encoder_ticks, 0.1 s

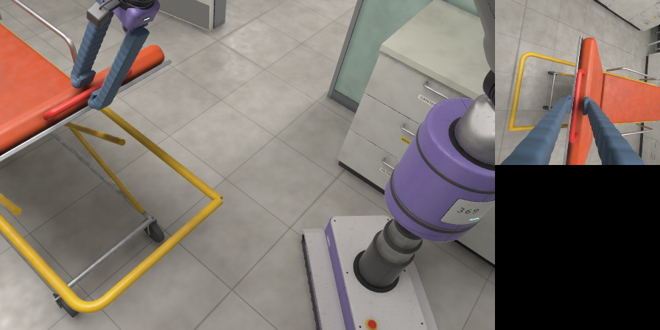R joints 84 39 68 -23 51 -30, 9 -982 1247, -26 -41 -88, -62 -63 48, 29. Torso joints 262. Camera 717 -763 1871, -62 12 -78, 8 99 9
3004,2493,2825,1790,2632,1708,29,262

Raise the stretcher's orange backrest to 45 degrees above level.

3002,2484,2845,1783,2616,1719,44,262
